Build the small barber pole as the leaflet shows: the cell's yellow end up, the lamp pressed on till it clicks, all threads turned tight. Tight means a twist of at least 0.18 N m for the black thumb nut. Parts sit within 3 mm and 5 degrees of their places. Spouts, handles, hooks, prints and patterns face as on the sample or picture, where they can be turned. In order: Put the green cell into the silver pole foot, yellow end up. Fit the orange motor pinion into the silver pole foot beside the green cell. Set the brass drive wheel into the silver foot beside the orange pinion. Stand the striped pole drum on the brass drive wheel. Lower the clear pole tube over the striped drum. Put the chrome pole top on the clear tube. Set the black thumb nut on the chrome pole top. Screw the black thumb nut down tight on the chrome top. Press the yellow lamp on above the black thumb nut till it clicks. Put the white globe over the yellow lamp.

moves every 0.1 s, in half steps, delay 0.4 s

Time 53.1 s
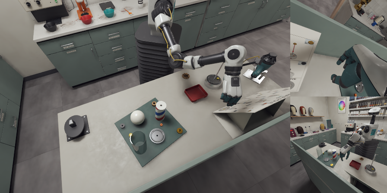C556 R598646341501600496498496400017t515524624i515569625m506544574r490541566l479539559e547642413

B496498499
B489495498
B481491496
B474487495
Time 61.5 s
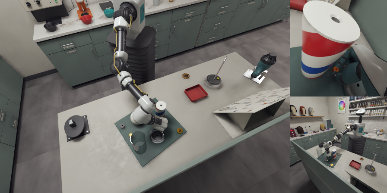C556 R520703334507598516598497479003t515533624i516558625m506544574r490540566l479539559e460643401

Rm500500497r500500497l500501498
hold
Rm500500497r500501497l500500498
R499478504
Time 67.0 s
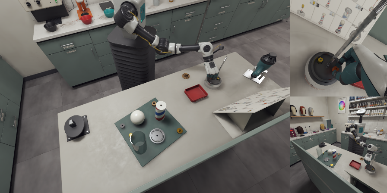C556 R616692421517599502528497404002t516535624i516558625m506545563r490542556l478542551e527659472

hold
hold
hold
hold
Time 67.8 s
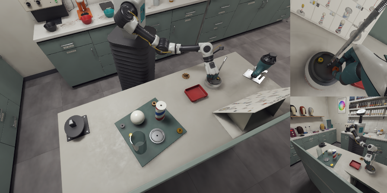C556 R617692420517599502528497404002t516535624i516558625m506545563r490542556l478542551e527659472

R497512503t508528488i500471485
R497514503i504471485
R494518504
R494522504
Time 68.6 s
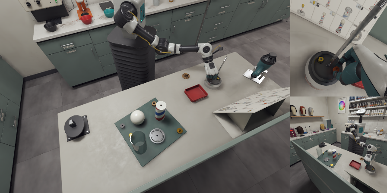C556 R616694420518598501528496404001t515535624i516557625m506545563r490542556l478542551e527660472

R499530504
R499534504t501528488
R497540503
R502500501500500500500
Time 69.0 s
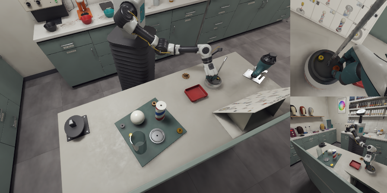C556 R616695420518598501528496404001t519536624i516557625m506545563r490542556l478542551e526660472

hold
hold
hold
hold
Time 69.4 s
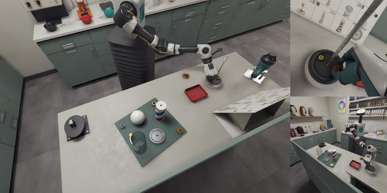C556 R616695420519598501528496404000t519536623i516558625m506545563r490542556l478542551e526660472

hold
R499500502t500517494i503484493
R499498502t500502500i500498500
R499494502t500498500i500502500
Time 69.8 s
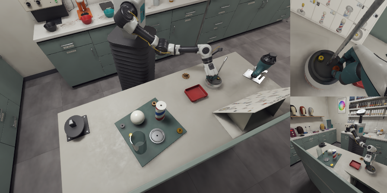C556 R617695420519598501528496404001t519535624i516557625m506545563r490542556l478542551e526661472

R499492502t500496500i499504500
R499484502t499492499i499509499m500500502r500499502l500499501
R499476502t498484500i499516500m500498504
R500474500499500502500t498488500i500513500m500499507r500499506l500498505
R501476496499500504500t498494500i500507500m500500505r500499504l500499504
R505480487496500505500m500500506
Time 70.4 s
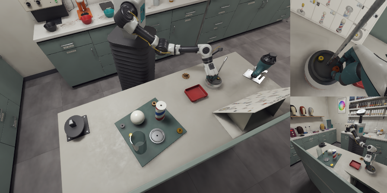C556 R617695420518598501528496404007t518531624i515561625m506545563r490542556l478542551e526660472

R509486482495500507500t499500500r500500502l501500502
R508492477494500511500m500500503r500500502
R511494476494500511500r500500502l501500502
R507498481495500509500r500500502l500500502
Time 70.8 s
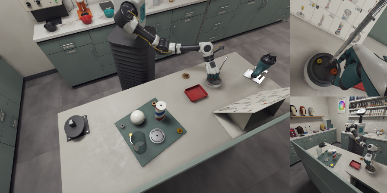C556 R617690419517599501528496404026t516519624i515575625m506544570r490541562l478540556e527659471

R504500489t499498500i500502500r500500502
R499500496497500501500
R500496500
hold
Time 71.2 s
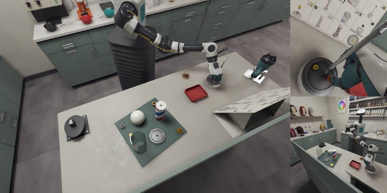C556 R619690414510599497529494404026t516518624i515575625m507544574r490541564l479539558e531653468

hold
hold
R499498502
R499502502
R497508501
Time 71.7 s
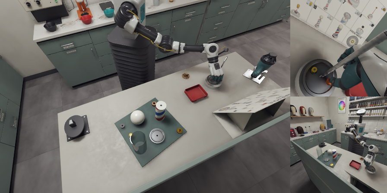C556 R620690413509600496529493405029t515517624i515577625m507544574r490541565l478539559e532651467

R497510503
R497516503t501501500
R495518502
R495524502t500500501
R492528504
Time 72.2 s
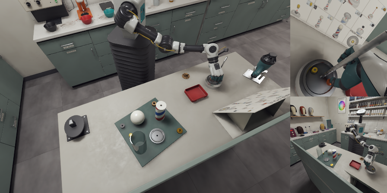C556 R620691413509599496529493405029t515516624i515577625m507544574r490541565l478539559e533651466

R494530504
R492532504
R492534504
R493540502
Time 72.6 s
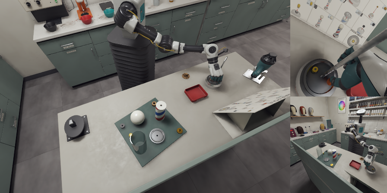C556 R620691413510599496529493405028t516518624i515577625m507544574r490541565l478539559e533651466

R493544502t499498500
R493550502t499497501
R490554503
R490558503
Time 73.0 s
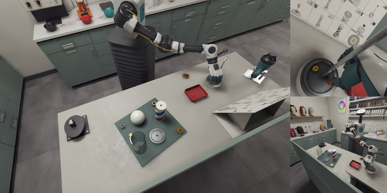C556 R620692413510599496529494405027t516518624i515577625m507544574r490541565l478539559e532651466

R505502498500500500500t499496501
hold
Rt498493501
Rt500499500
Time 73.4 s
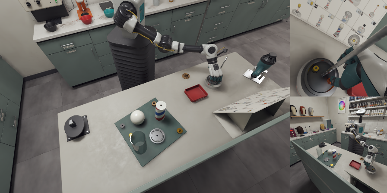C556 R620692414511599497529494405026t515519624i515577625m507544574r490541565l478539559e532651466

Rt501502500
hold
Rt500502500
R497500503
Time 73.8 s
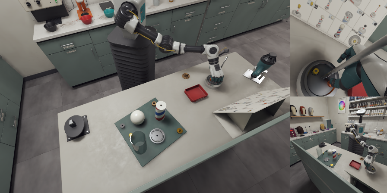C556 R621692412511599498529495404032t514514625i515577625m507544574r490541566l478539559e533651466

R497492503
R495484507
R493478514
R490478522
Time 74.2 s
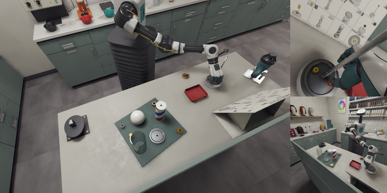C556 R621692413511599497529494404029t515516624i515577625m507544574r490541566l478539559e533651466

R490484528
R491490524
hold
hold
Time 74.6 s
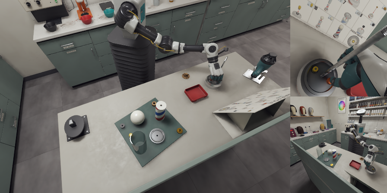C556 R620690414511599497529494405028t515517624i515577625m507544574r490541566l478539559e532652467

hold
hold
R497478501500504500500
R494462498501508498500
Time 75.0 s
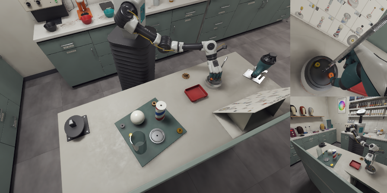C556 R619688418511599497529494405028t515517624i515577625m506544574r490541566l478539559e531654470

R494456493501510496500
R491468490501508496500
R495478492
hold
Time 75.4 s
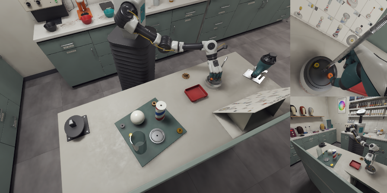C556 R618686417511599497527494404028t515517624i515577625m507544574r490541566l478539559e531654470

hold
hold
R497498503500502500500
hold
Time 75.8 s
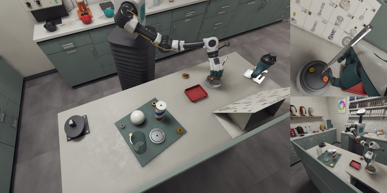C556 R617681415513599497523494403028t515517624i515577625m507544574r490541566l478539559e532653469

R499498504500500500500
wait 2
Rt500497501i500504501
Rt500488501i500514501
Rt500478500i500522500
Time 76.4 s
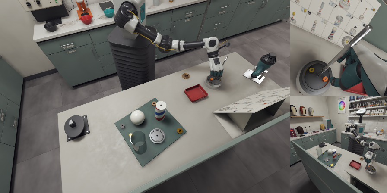C556 R617681415513599497523494403028t515517624i515577625m507544574r490541566l478539559e532653469

Rt500476498i500522498
Rt500483497
hold
R497496501i500503499
hold
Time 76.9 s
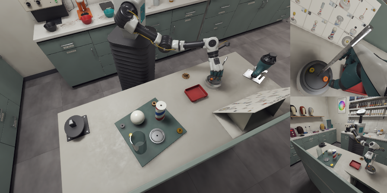C556 R617681415513599497523494403048t515505626i515592627m507544574r490541566l478539559e532652469

hold
hold
hold
R487482478501508496500t500514502i500492502
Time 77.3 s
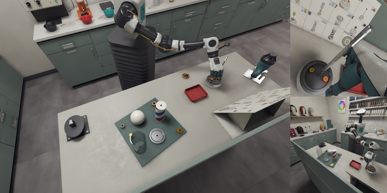C556 R617681415513599497523494403071t515488623i515603624m507544574r490541566l478539559e532653469

R472470449503518492500t500517500i500489502
R447470417502528488500t500515496i500487500
R430482400503532486500t500511490i500489494
R418492391503534486500t501511484i500489488
R418498393502532488500t501510487i501489484
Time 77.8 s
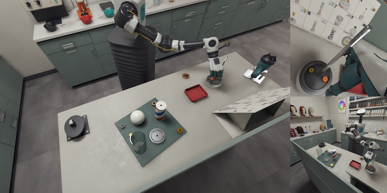C556 R617680414513599497521495402067t515491624i515603625m507544574r490541566l478539559e532653468

R415504394500532489500t501509492i502490488
R415508394500532489500t500503498i501491495
R413510394498530489500t500505500i500497499
R414510396498528489500t500503499i500497499
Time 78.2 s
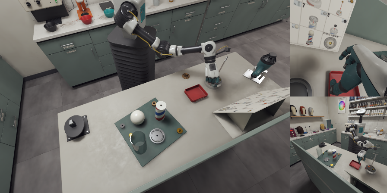C556 R605677395522598496500496400037t516512614i515584619m507544574r490541566l478539559e526657457

R412516397498530489500t501511497i502490496m500500498r500500498l501500498
R411518399498530489500t500500499i500496499m500499500r500499500l501500500
R409524405497530490500t500507498i501491497m500500498r500500499l501500499
R407528406495528490500t500496501i499505502m500500502r500500502l500500501
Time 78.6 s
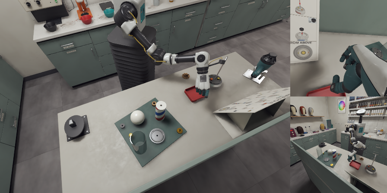C556 R588679372528596491478497403024t516520607i516573608m507544574r490541566l478539559e517661444

R406534413493528489500
R407540417493530489500r500500501
R412548427493532489500t500498501
R425550443493528489500
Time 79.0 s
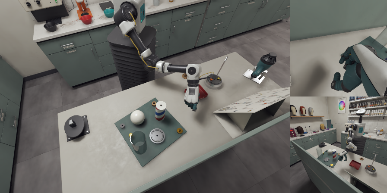C556 R570683351533593483458498409014t516526605i518566605m507543573r490540565l479539558e505663431

R452546463495522492500
R477536477496516494500
R496518492497510497500t500504499i500496499m500500499r500500499
Rt500501500i500499500r500499500
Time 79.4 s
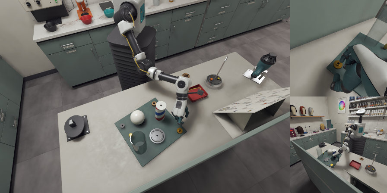C556 R552692333535589472440499420020t517522606i517571607m507544575r490540566l479539559e493664423

Rt501506498i501494498m500500498r500500499l500500499
Rt500499500i500500501m499500500r500500501l500500501
Rt500499501i500501501m500500501
Rt500498501m500500501
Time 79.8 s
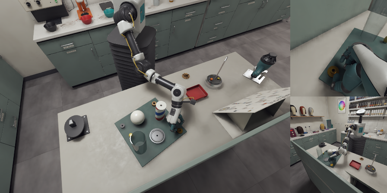C556 R545700326536587466431500428019t517523606i517570607m507544575r490540566l479539559e492663422

hold
R499496502
hold
hold
